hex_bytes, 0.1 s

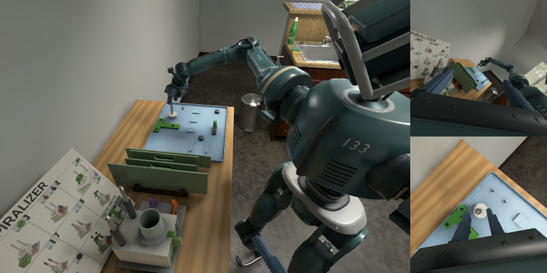R -165 592 950, -33 90 28, 66 1 75, 36. L 23 292 74, -40 10 91, 82 -42 40, 110. Base. Camera 715, 1 66 75, 100 -1 0

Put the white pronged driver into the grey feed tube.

7FD80385580A7F7805AD5800800800800800800000800800800
